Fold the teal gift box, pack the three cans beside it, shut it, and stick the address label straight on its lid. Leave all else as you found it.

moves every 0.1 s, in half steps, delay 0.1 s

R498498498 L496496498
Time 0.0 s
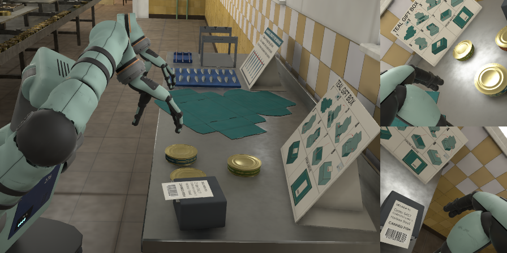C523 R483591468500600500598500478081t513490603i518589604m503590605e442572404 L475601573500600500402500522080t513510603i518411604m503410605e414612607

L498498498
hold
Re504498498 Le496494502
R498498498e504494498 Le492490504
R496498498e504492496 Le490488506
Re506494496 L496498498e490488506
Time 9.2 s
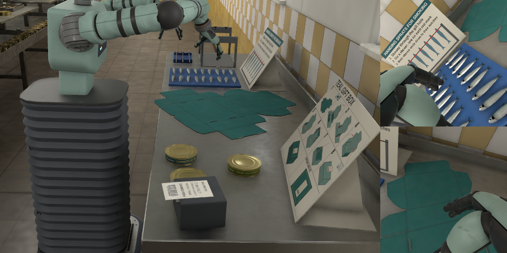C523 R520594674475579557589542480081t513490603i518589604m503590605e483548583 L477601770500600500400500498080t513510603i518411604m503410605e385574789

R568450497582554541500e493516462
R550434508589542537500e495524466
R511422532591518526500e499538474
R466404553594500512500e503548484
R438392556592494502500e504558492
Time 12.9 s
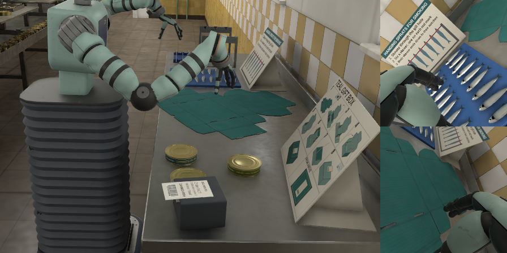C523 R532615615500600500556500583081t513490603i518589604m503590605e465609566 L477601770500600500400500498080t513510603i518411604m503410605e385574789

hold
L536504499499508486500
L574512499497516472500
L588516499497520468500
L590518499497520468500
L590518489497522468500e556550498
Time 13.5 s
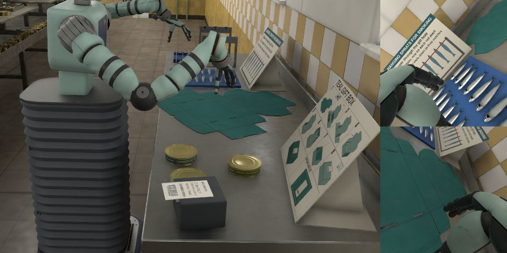C523 R532615615500600500556500583081t513490603i518589604m503590605e465609566 L491604769515599497401515508080t513510603i518411604m503410605e392578790

L589516473499526472500e566556495
L580514451503530480500e576546491
L571514429504532488500e580534489
L554510408506532500500e585518487
L540506397508532508500
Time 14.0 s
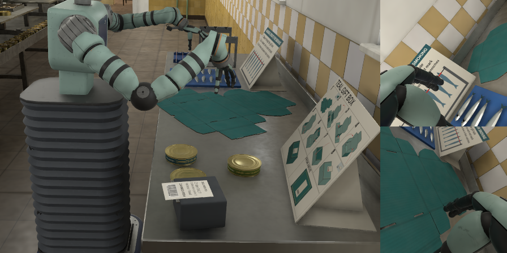C523 R532615615500600500556500583081t513490603i518589604m503590605e465608566 L515609759532594490411533532080t513510603i518411604m503410605e411589788

L530504393510530512500
L524504393509530514500
L524504393509530514500
L524504391509530514500
L524504391509530514500e598510444
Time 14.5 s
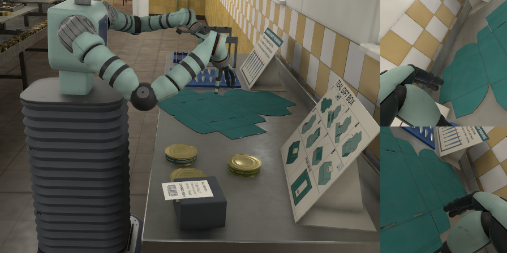C523 R532615615500600500556500583081t513490603i518589604m503590605e465608566 L524612731517598492421519559080t513510603i518411604m503410605e435590782

L524504391509530516500e599508434
L524504393509530516500
L522504401510526512500
L512500438506516506500
L501496478502506502500
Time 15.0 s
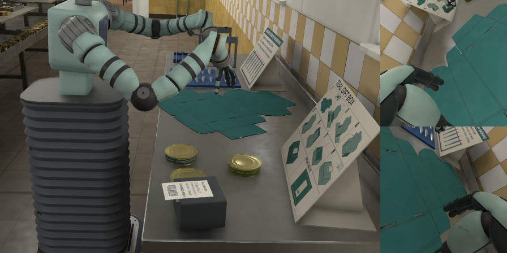C523 R532615615500600500556500583081t513490603i518589604m503590605e465609566 L530615702501600499439501580080t513510603i518411604m503410605e460590764

L496496500
hold
hold
hold
hold
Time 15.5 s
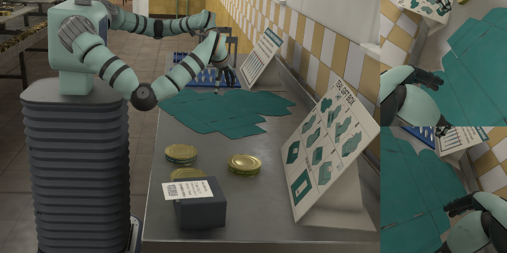C523 R532615615500600500556500583081t513490603i518589604m503590605e465609566 L530615700500600500442500581080t513510603i518411604m503410605e462590762

L498496500
hold
hold
hold
L498496500m500501500
Li498500500m500513500
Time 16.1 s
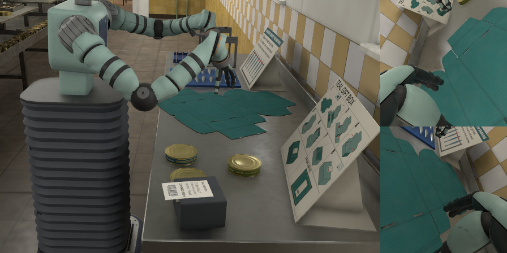C523 R532615615500600500556500583081t513490603i518589604m503590605e465609566 L531615700500600500441500581080t513510603i518411604m503410605e462590762

Li497500500m500540488
Li496500500m501546471
Li497500500m502534461
Lm502515470
hold
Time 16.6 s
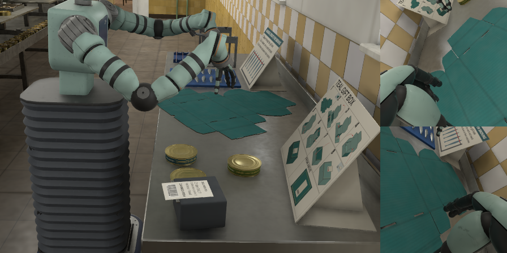C523 R532615615500600500556500583081t513490603i518589604m503590605e465609566 L531615700500600500441500581061t513510603i514411604m505461572e462589762

Lm500501495
hold
Rm500499500 Lm500500499
Ri498500500m500487500
Ri497500500m500460488
Ri496500500m501454471
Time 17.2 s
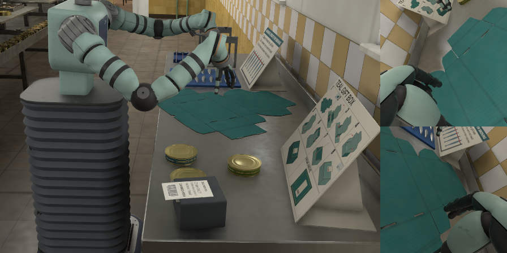C523 R532615615500600500556500583081t513490603i517589604m503581605e465609566 L531615700500600500441500581060t513511603i513412604m505463563e462589762

Ri497500500m502465461
Rm502485470
hold
Rm500499495
hold
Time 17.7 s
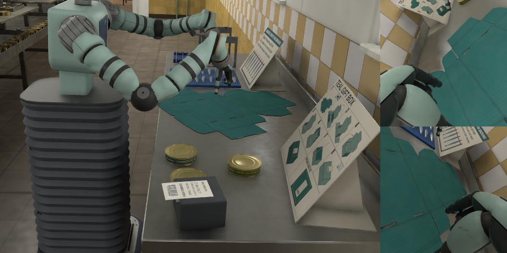C523 R532615615500600500556500583061t513489603i513589604m505537563e465609566 L531615700500600500441500581060t513511603i513412604m505463563e462590762

R498500500t500505501i500495501m500500499 L498500500t500495501i500505501
R498506500t500509500i499490497 L498508500t500491500i499511497
R494518510t500511495i500488493 L485522485500492500500t500489495i500512492
R487534526500502500500t500513488i500490488 L461536462500476500500t500487488i500510488
R480544541500506500500t500511488i500492489 L446544446500466500500t500488488i500507489
R476548549500508500500t500507499i500495499m500500499 L440546442500464500500t500493499i500505499m500500499
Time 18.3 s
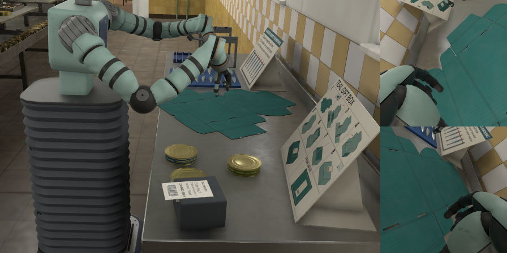C523 R532619617500600500556500583043t513501602i513575600m505537563e464612568 L529619697500600500437500578042t513499602i513426600m505463562e461592763

R476554551500506500500t500500498i500500498m499500500e479540537 L442546440500464500500t500500498i500500498m499500500e493544480
R478556553500506500500t500502498i500499499m500499500e478540539 L442546440500464500500t500498498i500501499m500501500e497550470
R480556549500506500500t500510497i501490496m500500498e479536535 L442548440500464500500t500491497i501509497m500500498
R482558545500506500500t500499499i500500498m501500500 L444550442500464500500t500502499i500500498m501500500
R485562533t500501498i500499498 L454560452500470500500t500499498i500501498
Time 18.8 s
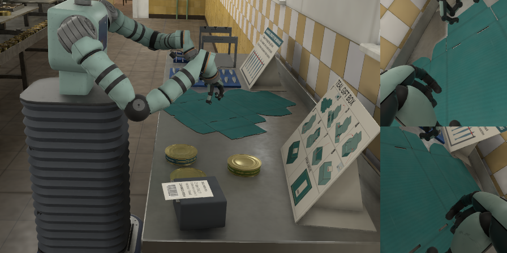C523 R526636632499600500562500579028t513512593i513567593m505536562e458622577 L511634680500600501413500549027t513488593i513433593m505464562e459604757

R489570522500502498500t500496498i500504500m500500501 L467580467500482500500t500503498i500496499m500500501
R494564512i500502500 L481578481500490500500i500498500
R496546504 L492554494
R496526500 L498528500
hold
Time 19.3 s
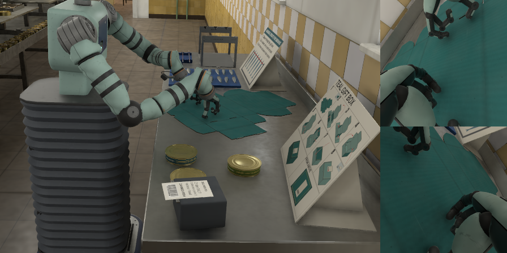C523 R524653638500600500563500577030t513510591i513568591m505536562e452629581 L504653672500600501406500533029t513489591i513432591m505464562e454617749

R496508496500502500500 L498504500500502500500
R490508490500506500500 L500504498500504500500
R483508483500508500500 L502504496500508500500
R475508477500510502500 L502504494500510500500t500501500
R473508473500510502500i500499501 L504504492500512500500t500501500
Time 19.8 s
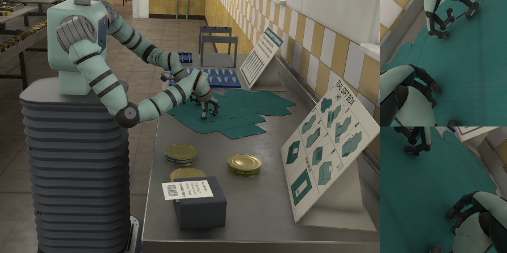C523 R522653636501600500566500575028t512513590i513570591m505536562e449630580 L504653672500600500407500536029t513490591i513432591m505464562e454617749

R475508473500512500500t502496501 L508504490500512500500i499500501
R477508479500514500500t502495501i500498501e468518495 L514506495500514500500
R478508489500514502500e472516503 L518506503500514500500
R480508497500514502500t502494500 L522506511500514500500t500499500
R484508501500512502500t502493500 L526506513500514498500i499498501
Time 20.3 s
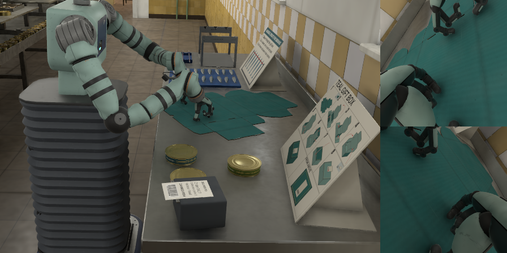C523 R516653632501600500575499567027t512513591i513569591m505536562e442634578 L506653670499600500412499547030t514491591i513433591m505464562e456614749

R488508506500512502500t503493500 L526506513498512498500
R490508506500510500500 L524506513498510500500i499497501
R492508504500506500500t504495500 L518504511t497499500i499497500
Rt505495499i500499500 L510504506t496499500
R496498502500502500500 L504494504500502498500i499497500
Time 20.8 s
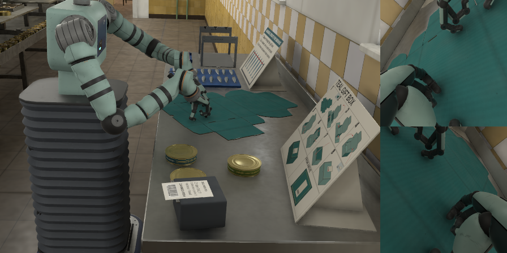C523 R513653633500600500580500559030t510509591i513568592m505536562e440636579 L512653672500600500417500555029t515490591i513432591m505464562e458610751

R496478500t506496499 L502474504t496499500
R514464489502498498500t504498499 L517460515498504498500t499500500i500499500
R547464468506492492500t499502499i500501500 L545466534494508494500t501500500i500501500
R570472453508490490500t498503499 L566472549492510490500i500502500
R576476447508490490500t497503500 L574476555492510490500
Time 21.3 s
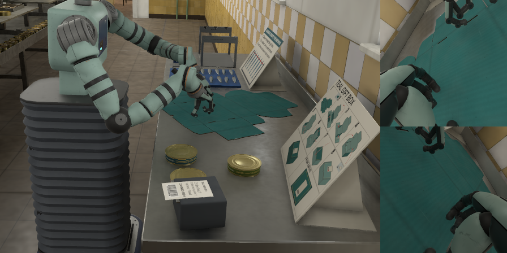C523 R516649631501600501580499560033t516506591i513567591m505536562e443633577 L516648675501600499418502558030t511489591i513429591m505464562e459606754

R578480447508490488500 L576480557492510490500
R578486449508488488500t499501500e538470493 L576484555492512490500
R578494451508488490500e540470502 L576492553492512490500
R578504453508488490500e546464506 L576504553492512490500
R580510453508488490500e552458512 L576512553492512490500
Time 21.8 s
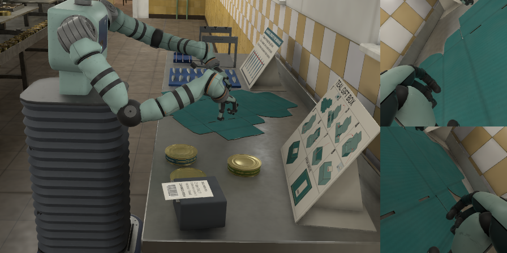C523 R541644616510599510571486569030t513510591i513568591m505536562e454624573 L540644691510599490426514566029t512489591i513431592m505464562e461600757

R580514451506490492500 L576514551494512490500
R559512462504492494500 L557512538496508492500
R525504483 L523506517
hold
hold
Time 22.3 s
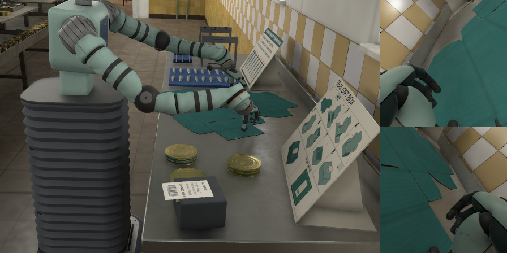C523 R558648605514598517564478574030t513510591i513568591m505536562e466613576 L557647702515597483433522571029t512489591i513431592m505464562e467601748

R496496502500500498500 L494496498
hold
hold
hold
hold
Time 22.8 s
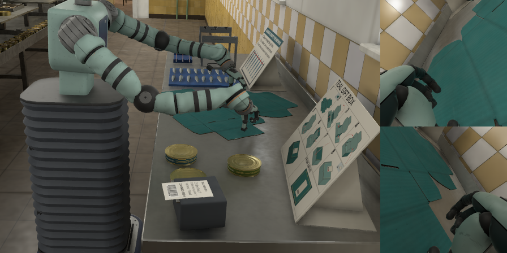C523 R558648606515597517564477574030t513510591i513568591m505536562e466613576 L557647702516597484433523571029t512489591i513431592m505464562e467601748

R494496502 L494496498
hold
L496496500
hold
hold
R493484516t500496503i500505504 L515484475t501505503i500495504
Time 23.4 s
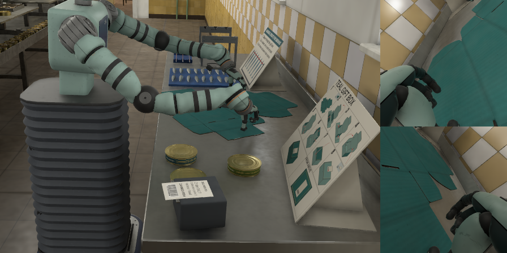C523 R558648606515597517564477574030t513510591i513568591m505536562e466614576 L556647702516597484433522571029t512489591i513431592m505464562e466601749

R491472530t500491509i500510511 L530474453t500509509i500492510
R493480520t500492509i500509509 L519482467t500509509
L504492488500500500500i500495505
hold
Rt500498501 Lt500501501
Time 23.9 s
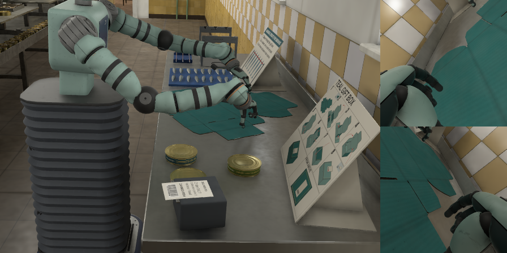C523 R557644610515597517564478574043t513502600i513579601m505536562e466614577 L561644695515597484433522571042t513498599i513423601m505464562e471598742

hold
Rt500499500
R498498500 L492496502
R498502500 L462498507
R496506500 L425498513
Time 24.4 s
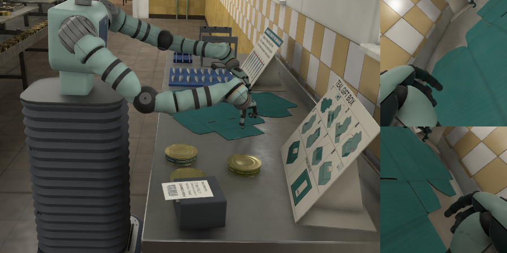C523 R557644610515597517564477574045t513500601i513579602m505536562e466614577 L560644695515597484433522571045t513500601i512421602m505464562e470599743

R496508502 L409500517
R496508502 L407502516
R498508500 L417512513
R498508500 L434522509
R498508500 L462520503
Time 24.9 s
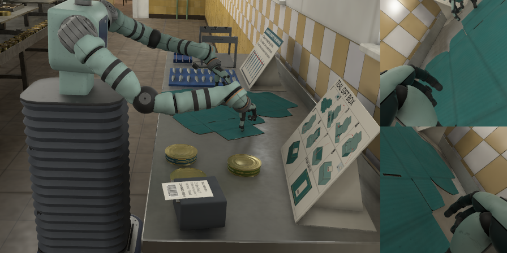C523 R557647610515597517564477574045t513500601i513579602m505536562e465615577 L539646700516597484433523571045t513500601i512421602m505464562e456601762

R498508498 L486514499
R498508498
R498508498 Lt500501500
R492508494t500499501 L504504494
R483506485 L508504490
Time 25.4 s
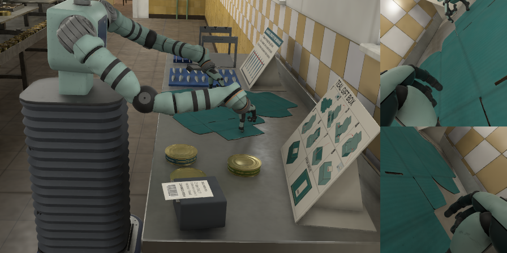C523 R557648610515597517564478574044t512501601i513579602m505536562e466615578 L534648700516597484433522571043t511498601i512421602m505464562e453603764

R471506477t500496501 L515504487t501501501
R463506473t500494500 L521504481
R459506468t500493500 L525506477t501500501
R455506466t500492499 L529506473
R453506470t500492499 L531506475t500499500
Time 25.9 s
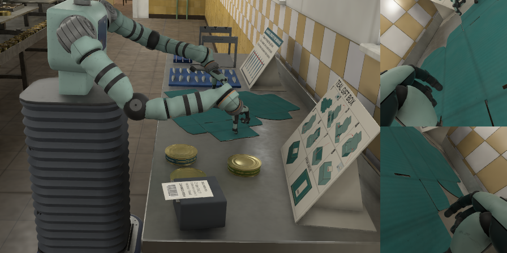C523 R549648605515597516564478574042t512504601i513579602m505536562e458620572 L538648697515598484433522571046t512501601i512421602m505464562e457603760

R453508474t501492499 L533506477
R455506480 L537506479t500498500
R456506486t503493500 L539506481
R460506490 L539506483
R464506493e466518493 L537506483t497498500
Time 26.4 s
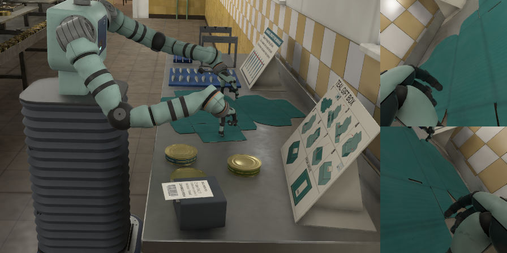C523 R537648599515598516564478574046t511499601i513579602m505536562e447625564 L548648691514598484433521571045t514500601i512421602m505464562e464603750

R470506495 L533506485
R476506497t502497499 L527506487
R486506497t502498499 L516506493t497499500
R494502500 L506502498t497500500
R498488500t502499500 L500488500
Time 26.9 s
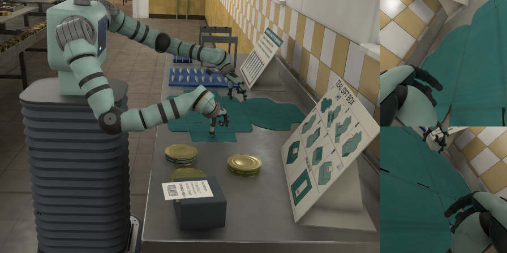C523 R530649598515598516564478574047t512499601i513579602m505536562e441628562 L555648687514598484433521571044t513499601i512421602m505464562e469602742

R504472502t501502499i500497497 L500472504t499499498i500503497
R528468511t499508494i500495494 L499472516t501496494i500506494
R553476518i500495494 L497484532t502496494i500505494
R573494525t500506494i500496494 L496496542t501496494i500504494
R585508527t500505495i500495495 L498502544t501496495i500504495
